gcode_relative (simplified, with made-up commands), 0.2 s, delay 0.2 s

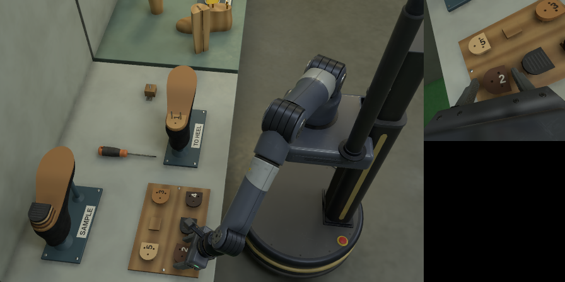R 438 539 833, 59 -11 -80, -17 -99 1, 75. Base. Camera 291 1036 2067, 7 -60 -80, -99 -13 0

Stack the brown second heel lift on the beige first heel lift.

G91 G1 X0.5 Y-0.2 Z0.6 A0.5 B-0.4 C0.0 S42.7
